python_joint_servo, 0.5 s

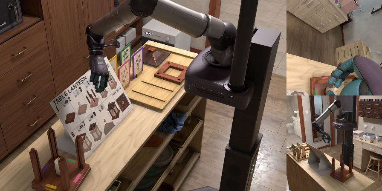R joints -41 62 -41 84 -106 -88 1, 494 249 1151, 16 31 -94, -85 53 3, 12, tips 16 36 121, 23 63 124, 6 65 123, -10 41 64, -22 39 58. Torso joints 978. Base. Camera -349 1366 2148, 39 -70 -60, -87 -49 0
arm.servo_j([-0.721, 1.075, -0.723, 1.464, -1.845, -1.533, 0.022])
arm.gripper.move(0.012)
arm.move_thumb(0.016, 0.036, 0.121)
arm.move_index(0.023, 0.063, 0.124)
arm.move_middle(0.006, 0.065, 0.123)
arm.move_ring(-0.010, 0.041, 0.064)
arm.move_little(-0.022, 0.039, 0.058)
torso.move(0.978)
base.move(0.000, 0.000, 0.000)

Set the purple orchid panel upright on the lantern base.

arm.servo_j([-0.624, 0.983, -0.774, 1.702, -1.680, -1.412, 0.060])
arm.gripper.move(0.028)
arm.move_thumb(0.015, 0.025, 0.124)
arm.move_index(0.024, 0.068, 0.125)
arm.move_middle(0.006, 0.069, 0.125)
arm.move_ring(-0.010, 0.041, 0.066)
arm.move_little(-0.021, 0.039, 0.059)
